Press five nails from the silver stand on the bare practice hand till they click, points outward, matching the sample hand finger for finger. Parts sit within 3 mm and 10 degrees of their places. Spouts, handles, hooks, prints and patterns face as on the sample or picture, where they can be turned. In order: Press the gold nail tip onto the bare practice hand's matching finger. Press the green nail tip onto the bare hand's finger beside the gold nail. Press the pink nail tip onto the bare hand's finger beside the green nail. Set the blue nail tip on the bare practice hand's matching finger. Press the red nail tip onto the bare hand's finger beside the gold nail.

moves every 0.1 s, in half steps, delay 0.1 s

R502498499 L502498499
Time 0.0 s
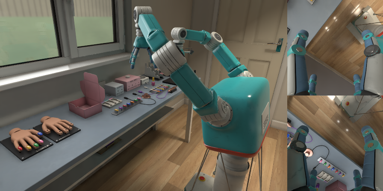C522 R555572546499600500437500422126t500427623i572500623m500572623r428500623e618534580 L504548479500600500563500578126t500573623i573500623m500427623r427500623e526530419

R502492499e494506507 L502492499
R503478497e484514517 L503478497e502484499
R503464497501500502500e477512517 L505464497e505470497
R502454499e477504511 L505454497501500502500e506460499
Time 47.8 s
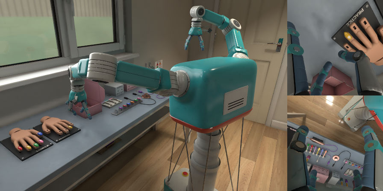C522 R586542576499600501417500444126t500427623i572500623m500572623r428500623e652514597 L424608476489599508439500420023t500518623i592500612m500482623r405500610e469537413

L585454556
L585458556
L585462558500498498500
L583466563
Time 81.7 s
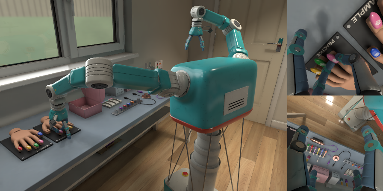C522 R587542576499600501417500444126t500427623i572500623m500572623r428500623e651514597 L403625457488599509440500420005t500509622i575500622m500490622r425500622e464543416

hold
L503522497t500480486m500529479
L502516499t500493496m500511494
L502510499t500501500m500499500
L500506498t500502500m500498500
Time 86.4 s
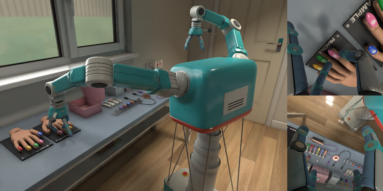C522 R586542576499600501417500444126t500427623i572500623m500572623r428500623e651514596 L403621457489599508439500421024t500519623i593500611m500481623r406500610e466541415

L533458518
L549454528
L563452538
L575450547e519486480
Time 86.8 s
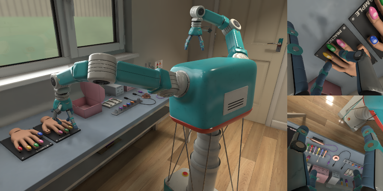C522 R586542576499600501417500444126t500427623i572500623m500572623r428500623e651514596 L410613461489599508439500421025t500519623i593500611m500481623r404500608e469537412

L580452552
L581454557
L582458559500498498500
L582458561
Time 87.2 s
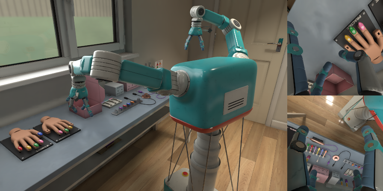C522 R586542576499600501417500444126t500427623i572500623m500572623r428500623e652514597 L427603472488599508439499421025t500519623i593500611m500481623r404500608e473534409

L581462563
L581466567
L580472571
L579478573
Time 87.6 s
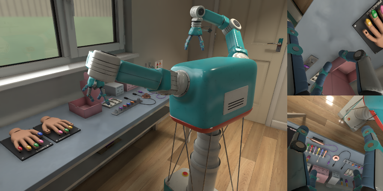C522 R586542576499600501417500444126t500427623i572500623m500572623r428500623e652514597 L445594486488599508440499420025t500519623i593500611m500481623r404500608e470535412

L578484577
L573494580
L569504582e454526598
L562516585500498498500
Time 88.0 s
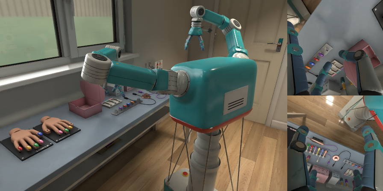C522 R586542576499600501417500444126t500427623i572500623m500572623r428500623e652514597 L462591503488599508440499420025t500519623i593500611m500481623r404500608e460541427

L556528584
L545540579
L537548577
L529554569
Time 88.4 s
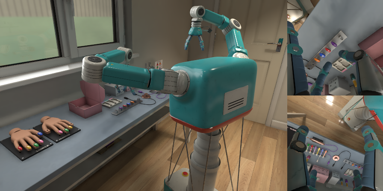C522 R586542576499600501417500444126t500427623i572500623m500572623r428500623e652514597 L474598522489599508440500420025t500519623i593500611m500481623r404500608e452548450

L522560561
L516558553
L511556546
L506550536e506526536
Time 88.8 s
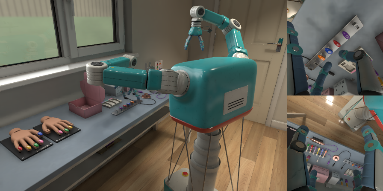C522 R586542576499600501417500444126t500427623i572500623m500572623r428500623e652514597 L479610536489599508440500420025t500519623i593500611m500481623r404500608e452557467

L504540528
L502526517
L502516509
L499506504500500502500
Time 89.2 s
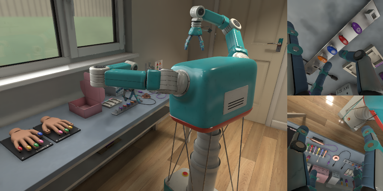C522 R586542576499600501417500444126t500427623i572500623m500572623r428500623e652514597 L480620543489599508441500420025t500519623i593500611m500481623r404500608e453562474

L500500500
hold
hold
L500498498
L503502497
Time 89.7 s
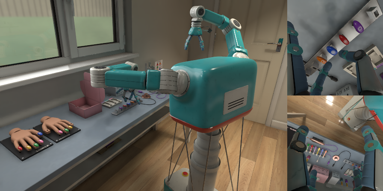C522 R586542576499600501417500444126t500427623i572500623m500572623r428500623e652514597 L480621543489599508441500420025t500519623i593500611m500481623r404500608e453563474

L503512497
L503518497
L500520498
L500518498
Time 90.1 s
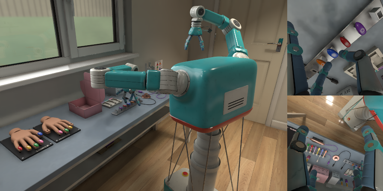C522 R586542576499600501417500444126t500427623i572500623m500572623r428500623e652514597 L480624543489599508441500420025t500519623i593500611m500481623r404500608e453564474

L500512498
L500506498
hold
hold
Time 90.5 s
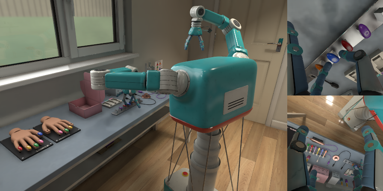C522 R586542576499600501417500444126t500427623i572500623m500572623r428500623e652514597 L480627543489599508441500420025t500519623i593500611m500481623r404500608e453566474

hold
Lt500496500m500505500
hold
Lt500496500m500505500
Lt500496500m500505500
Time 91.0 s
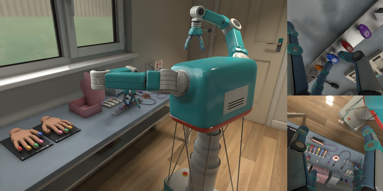C522 R586542576499600501417500444126t500427623i572500623m500572623r428500623e652514597 L480627543489599508441500420018t500516623i593500611m500484623r404500608e453566474

Lt500496500m500505500
Lt500496500m500501499
Lt500499499m500504498
Lt500496497i501500499m500508495r503500503
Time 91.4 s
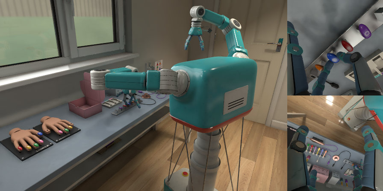C522 R586542576499600501417500444126t500427623i572500623m500572623r428500623e652514597 L480627543489599508441500420014t500513624i593500611m500486624r404500608e453566474

Li499500501m500509496r504500504
Lt500496498i498500502r505500504
Li498500502r505500504
Li498500502m500507497r504500503
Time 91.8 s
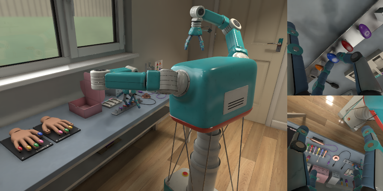C522 R586542576499600501417500444126t500427623i572500623m500572623r428500623e652514597 L480627543489599508441500420012t500513622i591500613m500487623r409500613e453566474

Lr505500504
L502496500
L502494500
L500490500i499500500r501500500
L500484498r499500499
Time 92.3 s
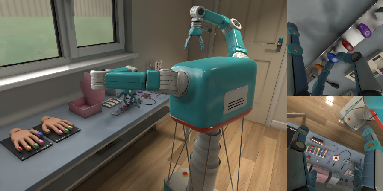C522 R586542576499600501417500444126t500427623i572500623m500572623r428500623e652514597 L480627543489599508441500420012t500513623i589500615m500487623r413500616e453566475

L500478498i498500501r499500499
L500468498i495500503r502500501
L500458492
L498448483
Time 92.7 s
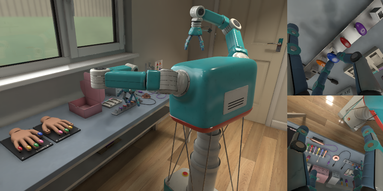C522 R586542576499600501417500444126t500427623i572500623m500572623r428500623e652514597 L480623543489599508441500420012t500513623i587500616m500487623r413500616e453564474

L495438470r503500502
L489432454
L482430438
L477432426
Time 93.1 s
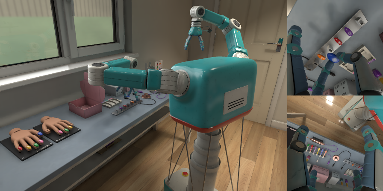C522 R586542576499600500417500444126t500427623i572500623m500572623r428500623e652514597 L479610537488599508440500420012t500513623i583500618m500487623r417500618e452557467

L472434419500500498500
L467440414
L458448412
L449456412
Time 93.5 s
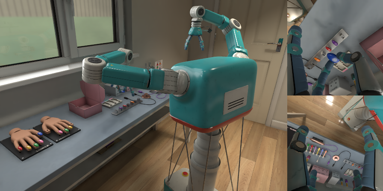C522 R586542576499600500417500444126t500427623i572500623m500572623r428500623e652514597 L472596519489599509440500420012t500513623i583500618m500487623r418500619e453547447

L441466414
L434474416
L427484420
L422494423
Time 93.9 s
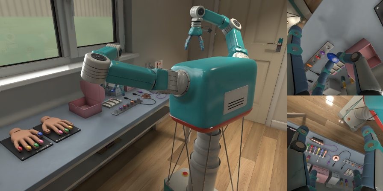C522 R586542576499600500417500444126t500427623i572500623m500572623r428500623e652514597 L460589500489599508440500420012t500513623i583500618m500487623r418500619e461539423

L417502428
L413510434e529492464
L412518438
L409522443
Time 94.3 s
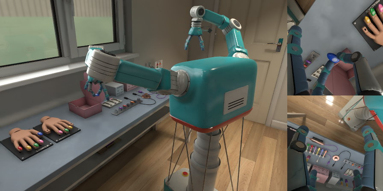C522 R586542576499600501417500444126t500427623i572500623m500572623r428500623e652514597 L441590485490599508441500420012t500513623i583500618m500487623r418500619e470535411

L408528447500500502500
L408534453
L409538457
L411542460
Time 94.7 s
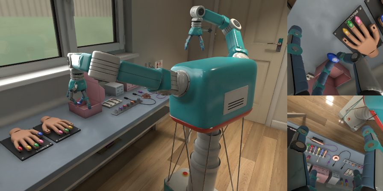C522 R586542576499600501417500444126t500427623i572500623m500572623r428500623e652514597 L421596473489599508440500420012t500513623i583500618m500487623r418500619e470536411

L414544465
L417544468
L425542471
L434538476500500502500
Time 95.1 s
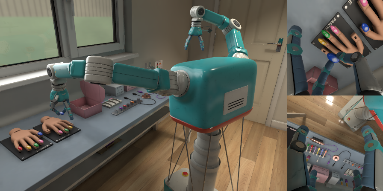C522 R586542576499600501417500444126t500427623i572500623m500572623r428500623e652514597 L402607465490599508440501420012t500513623i583500618m500488623r418500619e464541417

L445532481
L458526486
L469520491
L481512493
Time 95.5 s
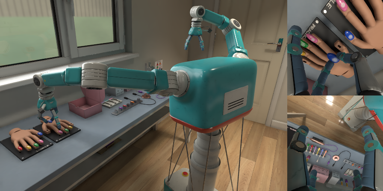C522 R586542576499600501417500444126t500427623i572500623m500572623r428500623e652514597 L389615461489599508440500420012t500513623i583500618m500488623r418500619e459548424

L491504496
hold
hold
L502498500
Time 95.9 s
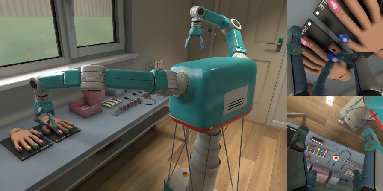C522 R586542576499600501417500444126t500427623i572500623m500572623r428500623e652514597 L386617460489599508440500420012t500513623i583500618m500488623r418500619e457550427

Lt500495498m500506498
hold
hold
L500498500
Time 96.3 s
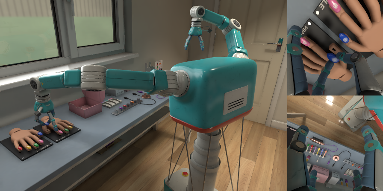C522 R586542576499600501417500444126t500427623i572500623m500572623r428500623e652514597 L386617460489599508440500420012t500513623i583500618m500487624r418500619e457550427

L500502500
L500508498
L500514498
L500518498
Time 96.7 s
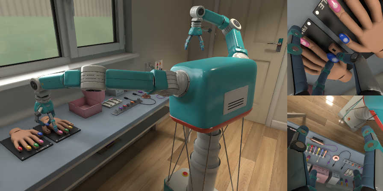C522 R586542576499600501417500444126t500427623i572500623m500572623r428500623e652514597 L386618460489599508440500420012t500512623i583500618m500487624r418500619e457551427

L500520498
L500516498
L500512500
hold
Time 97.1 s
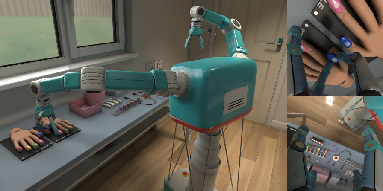C522 R586542576499600501417500444126t500427623i572500623m500572623r428500623e652514597 L386622460489599508440500420012t500512623i583500618m500487624r418500619e457552427

L502500499
L502498499
hold
hold
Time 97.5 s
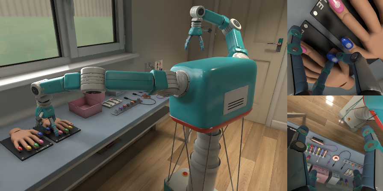C522 R586542576499600501417500444126t500427623i572500623m500572623r428500623e652514597 L386624460489599508440500420012t500512623i583500618m500487624r418500619e457553427

Lt500495497i498500501m500510495r501500500
L498498500t500494497i496500502m500511494r502500501
L498500500i495500503r503500502
L500502498i495500503m500510495r505500502
L500502498m500507497r503500501
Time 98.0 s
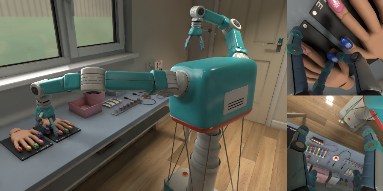C522 R586542576499600501417500444126t500427623i572500623m500572623r428500623e652514597 L386624460489599508440500420010t500512622i580500619m500489623r419500619e456553428

Li500500499r501500500
Li502500499r497500499
hold
Lt500495498i503500499r497500499
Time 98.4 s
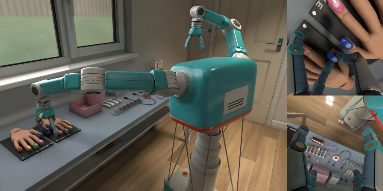C522 R586542576499600501417500444126t500427623i572500623m500572623r428500623e652514597 L386624460489599508440500420010t500512622i578500620m500488623r421500620e456553428

L502502499i502500499r498500499
L502504499i502500499
Li502500499r499500499
L500504500
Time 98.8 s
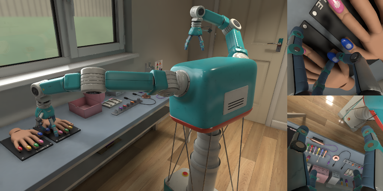C522 R586542576499600501417500444126t500427623i572500623m500572623r428500623e652514597 L386624460489599508440500420010t500512623i581500619m500488623r418500619e456553427

hold
hold
L502508499i501500499r498500499
L502510500i503500498r497500498
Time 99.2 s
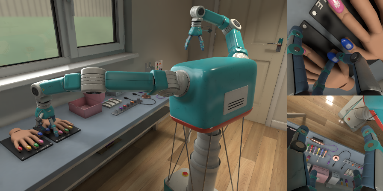C522 R586542576499600501417500444126t500427623i572500623m500572623r428500623e652514597 L386624460489599508440500420010t500512623i582500619m500488623r418500619e456553428

L502510500i504500498r496500498
L502512500t500494497i504500498r496500498
Lt500493496m500508496r498500499
Lt500492496i503500498m500510496
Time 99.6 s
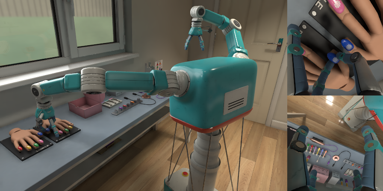C522 R587542576499600501417500444126t500427623i572500623m500572623r428500623e652514597 L386625460488599508441500420011t500512623i587500616m500488623r414500616e456553427

Lt500490495m500510495r499500499
Li502500499m500512495r501500500
Lt500489494m500513493r502500501
Li498500501r505500503
L502506500t500490495i497500502m500511495r506500503
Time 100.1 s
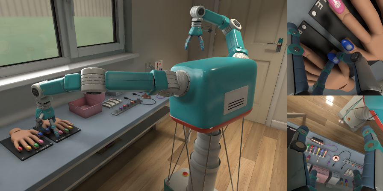C522 R587542576499600501417500444126t500427623i572500623m500572623r428500623e652514597 L386625460488599509441500420011t500513623i589500615m500489623r414500616e456553427

L502504500t500492496i495500503m500509496r506500503
Li494500504m500507497r506500503
Lt500493497
Li496500502m500506497
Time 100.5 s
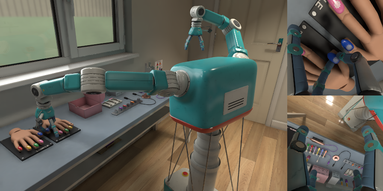C522 R586542576499600501417500444126t500427623i572500623m500572623r428500623e652514597 L386625460489599508441500420011t500513623i584500617m500489623r421500620e456553427

Lt500494497i499500500r500500501
Lm500505498r499500499
Lt500495498i501500500m500504499
L503502503t500498500i500500501m500501500r501500500
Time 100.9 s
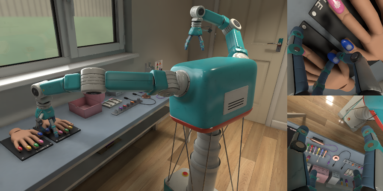C522 R586542576499600501417500444126t500427623i572500623m500572623r428500623e652514597 L386625460489599508441500420011t500513623i581500619m500489623r422500621e456553427

L503500503t500501500i499500501m500499500
hold
hold
hold
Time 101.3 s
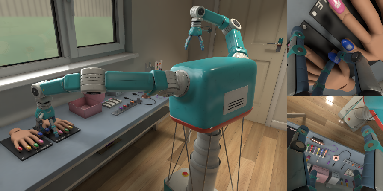C522 R586542576499600501417500444126t500427623i572500623m500572623r428500623e652514597 L386625460489599508441500420014t500516624i581500620m500489623r422500621e456553427

hold
Lt500497499
hold
Lt500496498
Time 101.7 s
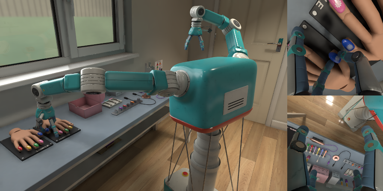C522 R586542576499600501417500444126t500427623i572500623m500572623r428500623e652514597 L386625460489599508440500420015t500516624i581500620m500488623r423500621e456553427

L502496500
Lt500495498
L500494500
Lt500495498
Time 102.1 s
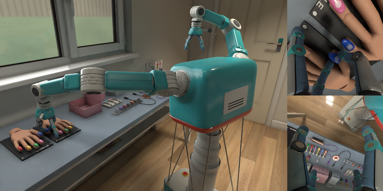C522 R586542576499600501417500444126t500427623i572500623m500572623r428500623e652514597 L386625460489599508440500420015t500516623i581500620m500488623r423500621e456553427

L500496500
L499496498
hold
hold
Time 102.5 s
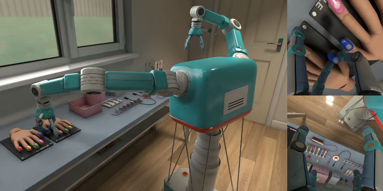C522 R586542576499600501417500444126t500427623i572500623m500572623r428500623e652514597 L386625460489599508440500420013t500514623i581500620m500488623r423500621e456553428

Lt500501501i507500495m500498500r491500495
Lt500502501i508500495r486500492
Lt500502501i509500494r486500492
Lt500502501i509500493r490500492
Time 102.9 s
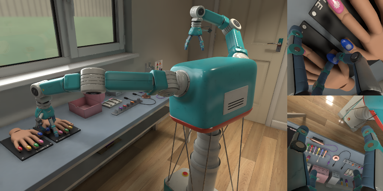C522 R586542576499600501417500444126t500427623i572500623m500572623r428500623e652514597 L386625460489599508440500420012t500512622i585500617m500487623r416500617e456553428

Li505500496r494500495
Li503500497r497500497
Li503500497r498500498
L501496496r497500497
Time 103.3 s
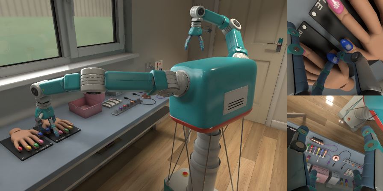C522 R586542576499600501417500444126t500427623i572500623m500572623r428500623e652514597 L386625460489599508440500420015t500514623i591500613m500486623r407500612e456553428

L501496494i504500497r498500498
L501498494r495500496
hold
L499498496i503500497
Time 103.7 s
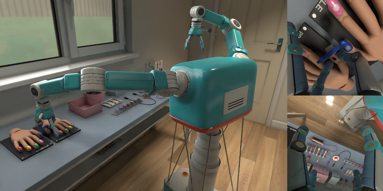C522 R586542576499600501417500444126t500427623i572500623m500572623r428500623e652514597 L386624459489599508440500420015t500514623i592500612m500486623r408500612e457553427

Li503500497
hold
Li502500498
hold
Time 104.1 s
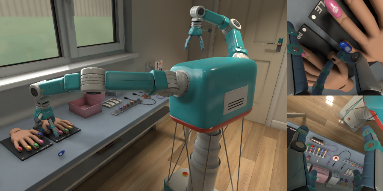C522 R586542576499600501417500444126t500427623i572500623m500572623r428500623e652514597 L386624458489599508440500420015t500514623i593500611m500486623r404500609e457553427

hold
Li502500498
Lt500502500m500498500
L500494500i502500498
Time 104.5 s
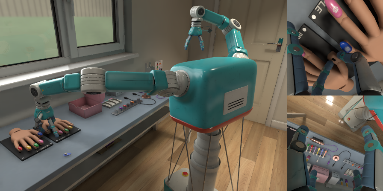C522 R586542576499600501417500444126t500427623i572500623m500572623r428500623e652514597 L386625459489599508440500420015t500514623i592500612m500486623r404500609e457553427

L500488500t500502500i502500498
L502480500i502500498
L504472501
L511464505
